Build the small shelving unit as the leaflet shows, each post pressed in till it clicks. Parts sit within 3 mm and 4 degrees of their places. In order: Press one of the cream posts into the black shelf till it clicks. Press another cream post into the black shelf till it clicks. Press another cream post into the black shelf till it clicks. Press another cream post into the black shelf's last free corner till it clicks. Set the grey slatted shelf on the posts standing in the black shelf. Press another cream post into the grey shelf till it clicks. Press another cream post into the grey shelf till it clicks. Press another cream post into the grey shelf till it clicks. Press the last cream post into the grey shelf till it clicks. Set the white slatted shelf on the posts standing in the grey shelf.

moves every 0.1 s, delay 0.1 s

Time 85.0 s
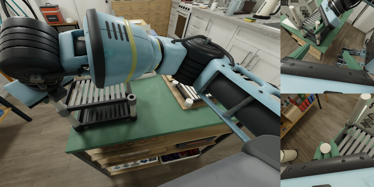C546 R431563309445578530548500588021e533534313 L417543276562565543556501417110e365567207 E483546

R500500500
hold
hold
R501497499
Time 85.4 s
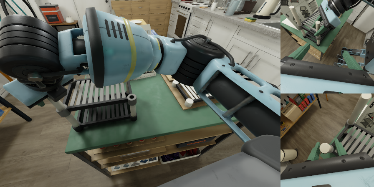C546 R431563309446579530548500588046e533534313 L417543276562565543556501417110e365567206 E483546

R504488498500502500500
R510478497500504500500
R519468496500507500500e511475500
R529463499500510500500e517472501
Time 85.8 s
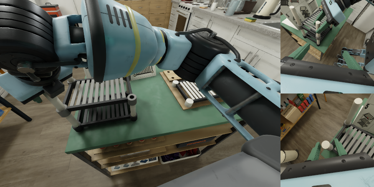C546 R434556308447579532552500586046e534531313 L417543276562565543556501417110e365567206 E483546

R539467506500511500500e525479504
R547477513500511500500
R551490520499511499500
R551499523499510499503
